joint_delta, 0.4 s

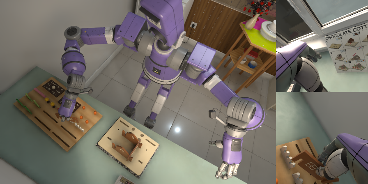R joints 84 67 -70 113 44 -60 31, 532 -286 117, 9 -24 -97, 95 32 1, 2, tips 15 38 124, 24 55 126, 6 56 125, -10 43 56. L joints 100 69 -32 109 62 -114 50, 463 399 397, 0 0 -100, -86 -50 0, 96, tips 15 12 123, 21 -106 124, 4 -106 125, -13 -107 122. Torso joints 436. Base. Camera 802 145 1057, -55 -16 -82, -47 87 14

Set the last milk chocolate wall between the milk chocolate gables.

R516452502551555508393498t501513495i498493498m500495498r500500500
